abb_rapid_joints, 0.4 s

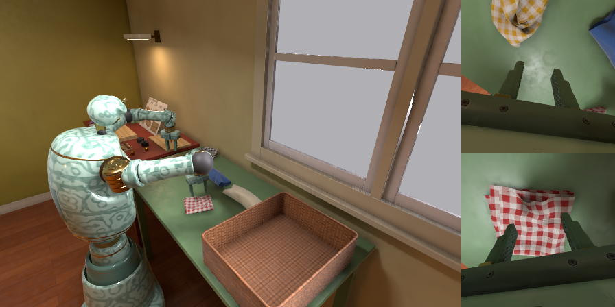R joints 110 35 -116 111 -115 81 -29, 462 -156 61, 4 -2 -100, 99 -16 5, 67. L joints 109 46 -93 104 133 -113 -50, 495 222 175, 0 1 -100, 58 -81 -1, 42. Torso joints 280. Base. Camera -78 -1149 819, 55 72 -43, 80 -61 0
T_ROB_R: MoveAbsJ [110.5,35.4,-116.2,111.3,-115.1,81.4,-29.0], vmax, fine, tool0;
T_ROB_R: g_MoveTo 67.0;
T_ROB_L: MoveAbsJ [108.8,46.2,-93.5,103.9,133.2,-112.5,-49.9], vmax, fine, tool0;
T_ROB_L: g_MoveTo 42.4;
Set_torso [279.6];
Set_base [0.0,0.0,0.0];

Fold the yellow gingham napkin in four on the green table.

T_ROB_R: MoveAbsJ [111.9,35.7,-115.5,112.0,-114.5,82.5,-29.0], vmax, fine, tool0;
Set_base [0.0,0.3,0.0];
